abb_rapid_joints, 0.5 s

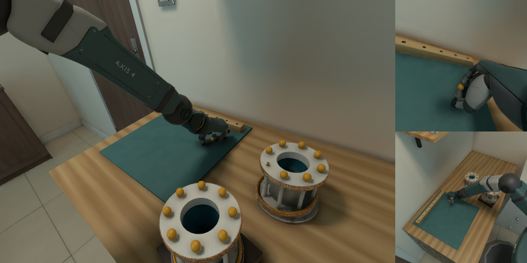R joints -3 56 87 -3 26, 733 64 4, 8 26 -96, 96 -30 0, 10, tips 18 29 106, 18 65 108, 7 43 74. Torso joints 619. Base. Camera 403 -362 425, 44 70 -57, 79 -61 -13
MoveAbsJ [-3.0,55.9,87.3,-3.0,25.6], vmax, fine, tool0;
g_MoveTo 10.2;
Set_thumb [17.5,29.0,105.9];
Set_index [17.6,64.8,107.7];
Set_middle [6.5,43.5,73.9];
Set_torso [619.3];
Set_base [0.0,0.0,0.0];

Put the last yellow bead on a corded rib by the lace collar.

MoveAbsJ [-3.0,56.2,87.2,-3.1,25.5], vmax, fine, tool0;
g_MoveTo 2.7;
Set_thumb [17.6,34.1,106.8];
Set_index [18.6,58.8,107.9];
Set_middle [6.5,43.5,74.1];
Set_base [0.1,0.0,0.0];
